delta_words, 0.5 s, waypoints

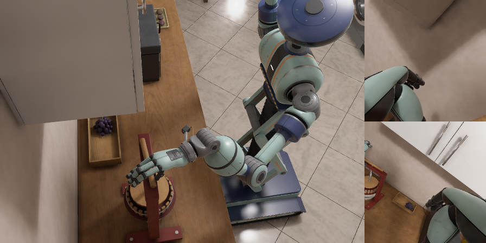R 242 716 1060, 0 100 0, -99 0 -17, 96, tips 15 -12 123, 21 106 124, 4 106 125, -13 107 122. L -71 986 498, -61 70 -37, 61 71 35, 96, tips 15 15 121, 21 -107 124, 4 -109 124, -13 -109 120. Camera 1450, 4 81 58, 100 -4 0

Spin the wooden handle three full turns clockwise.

R right 0 L left 10 up 1 near 5 tipaway 0t500499501i500499499m500501500r500500500
